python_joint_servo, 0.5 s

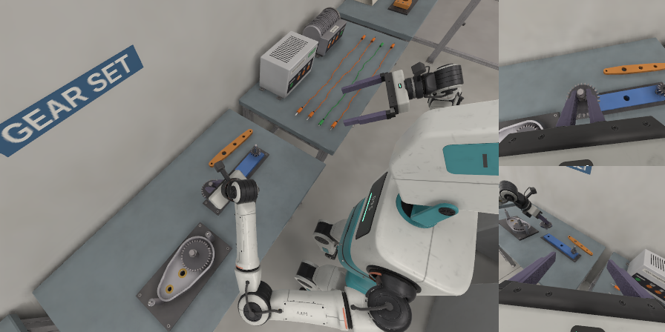R joints 96 97 -28 141 -67 82 31, 330 -273 363, 80 27 -54, 37 -92 8, 128. L joints 71 29 -51 97 -134 92 40, 635 139 163, 63 -10 -77, -17 -99 0, 22. Torso joints 330. Base. Camera 339 367 922, 25 -43 -87, -87 -49 -1
right.servo_j([1.679, 1.685, -0.492, 2.455, -1.163, 1.432, 0.538])
right.gripper.move(0.128)
left.servo_j([1.236, 0.501, -0.882, 1.689, -2.336, 1.601, 0.694])
left.gripper.move(0.022)
torso.move(0.330)
base.move(0.000, 0.000, 0.000)

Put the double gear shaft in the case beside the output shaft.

right.servo_j([1.681, 1.692, -0.493, 2.457, -1.158, 1.428, 0.535])
left.servo_j([1.264, 0.680, -0.793, 1.782, -2.303, 1.724, 0.779])
left.gripper.move(0.000)
